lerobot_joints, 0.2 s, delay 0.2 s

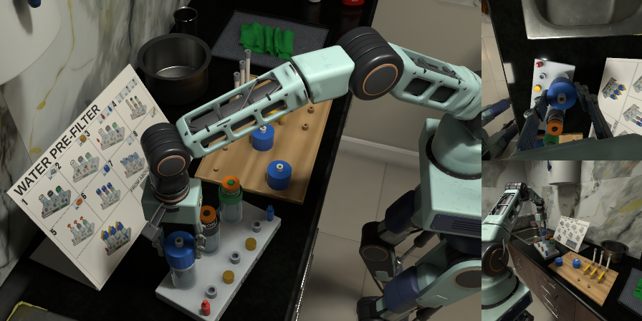R joints -31 52 0 56 0 72 -64, 585 334 163, 0 0 -100, 100 9 0, 58. Torso joints 406. Base. Camera 370 883 1082, 11 -65 -75, -98 -17 0
{"j1.pos": -31.0, "j2.pos": 52.0, "j3.pos": 0.3, "j4.pos": 55.6, "j5.pos": -0.3, "j6.pos": 72.5, "j7.pos": -63.7, "grip.pos": 42, "t1.pos": 405.8, "forward.pos": 0.0, "left.pos": 0.0, "turn_left.pos": 0.0}

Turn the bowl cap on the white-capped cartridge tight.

{"j1.pos": -35.0, "j2.pos": 52.2, "j3.pos": -8.5, "j4.pos": 55.6, "j5.pos": 6.9, "j6.pos": 72.7, "j7.pos": -18.9, "grip.pos": 36, "t1.pos": 405.7, "forward.pos": 0.0, "left.pos": 0.0, "turn_left.pos": 0.0}
